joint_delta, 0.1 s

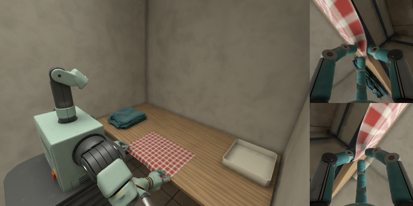R joints 11 49 -66 137 -5 -93 107, 406 -209 811, 89 0 -45, 45 0 89, 18, tips 0 -16 147, 15 8 147, -15 9 147. L joints 51 44 -115 136 13 -121 147, 413 184 811, 89 -1 -45, -45 1 -89, 21, tips 0 19 147, 16 -9 147, -15 -9 147. Torso joints 354. Base. Camera -117 -600 1531, 68 64 -36, 69 -73 2

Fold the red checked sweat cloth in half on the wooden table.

R497499498497494503502491t500505498i494497497m506497497 L494498499497495499502489t500494500i495503500m505503500 B500500500
